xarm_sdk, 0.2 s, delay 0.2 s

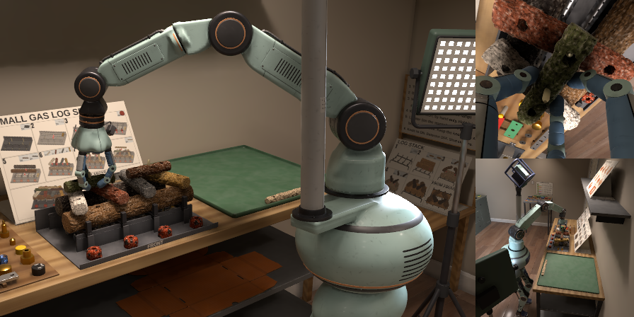R 407 504 145, 7 3 -100, -100 -2 -7, 32, tips 0 -28 147, 17 14 145, -18 14 145. Base. Camera -848 1095 636, 73 -62 -30, -64 -77 3
arm.set_servo_cartesian([406.7, 504.4, 144.8, -176.1, 1.4, -88.8])
arm.set_gripper_position(194)
arm.move_thumb(0.0, -28.3, 147.3)
arm.move_index(16.9, 13.7, 145.1)
arm.move_middle(-18.0, 13.7, 145.1)
base.move(0.0, 0.0, 0.0)

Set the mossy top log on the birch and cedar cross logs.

arm.set_servo_cartesian([406.6, 504.3, 142.9, -176.2, 1.3, -88.8])
arm.set_gripper_position(274)
arm.move_thumb(0.0, -36.9, 146.9)
arm.move_index(26.8, 18.2, 146.0)
arm.move_middle(-27.3, 17.9, 146.0)
